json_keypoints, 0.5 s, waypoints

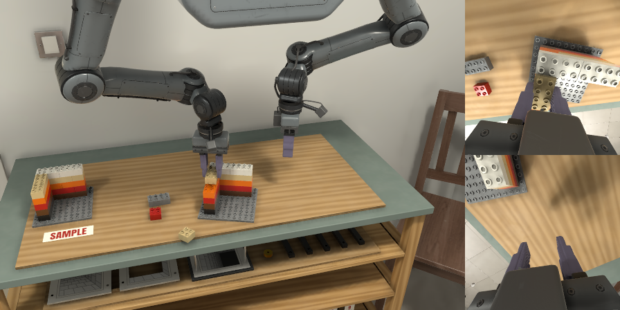R 182 -169 152, 0 0 -100, 92 -38 0, 47. L 171 66 119, 0 0 -100, -38 -92 0, 31. Base. Camera -861 287 787, 83 -23 -50, -27 -96 -1
{"right": {"points": [182.1, -169.2, 271.6, 151.7, -156.2, 151.5, 213.3, -181.5, 151.7]}, "left": {"points": [170.9, 65.4, 239.4, 161.2, 42.3, 119.3, 180.6, 89.0, 119.4]}, "base": [0.0, 0.0, 0.000]}

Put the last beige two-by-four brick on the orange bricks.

{"right": {"points": [182.2, -169.1, 271.6, 151.8, -156.1, 151.5, 213.3, -181.4, 151.6]}, "left": {"points": [170.9, 66.3, 235.9, 167.1, 56.9, 115.9, 174.9, 75.6, 115.9]}}
